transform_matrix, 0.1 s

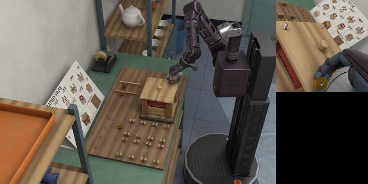R 351 34 187, 0 0 -100, 99 15 1, 17, tips 9 24 104, 20 51 105, 5 57 106, -9 36 47, -18 35 43. Base. Camera 491 1536 1468, 3 -74 -67, -100 -1 -4
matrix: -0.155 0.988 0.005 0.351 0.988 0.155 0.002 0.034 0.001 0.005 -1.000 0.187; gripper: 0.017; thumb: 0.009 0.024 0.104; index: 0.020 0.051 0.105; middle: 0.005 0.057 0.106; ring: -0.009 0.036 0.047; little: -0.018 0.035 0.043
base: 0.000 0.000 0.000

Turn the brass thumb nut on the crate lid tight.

matrix: 0.098 0.995 0.002 0.351 0.995 -0.098 -0.003 0.032 -0.003 0.002 -1.000 0.187; gripper: 0.000; thumb: 0.020 0.051 0.093; index: 0.018 0.042 0.101; middle: 0.005 0.040 0.097; ring: -0.009 0.035 0.047; little: -0.018 0.034 0.043
